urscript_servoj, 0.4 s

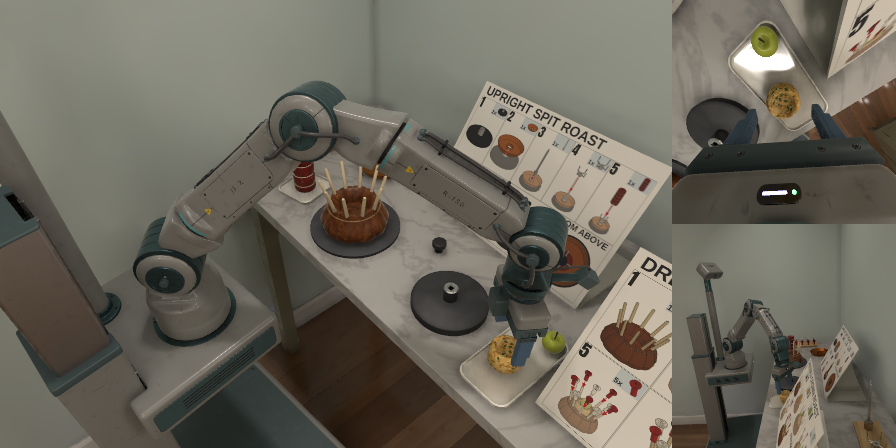R joints 43 41 -24 79 17 63 -28, 376 -503 77, 0 0 -100, -66 -75 0, 78. Torso joints 454. Base. Camera -141 -687 786, 49 56 -67, 71 -70 -7
servoj([0.7537, 0.7170, -0.4112, 1.3860, 0.2958, 1.1027, -0.4874])
rq_move(74)
set_torso([0.454])
set_base([0.000, 0.000, 0.0000])

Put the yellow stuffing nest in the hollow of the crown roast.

servoj([0.7539, 0.7211, -0.4098, 1.3896, 0.2970, 1.0944, -0.4881])
set_base([0.000, 0.000, 0.0005])
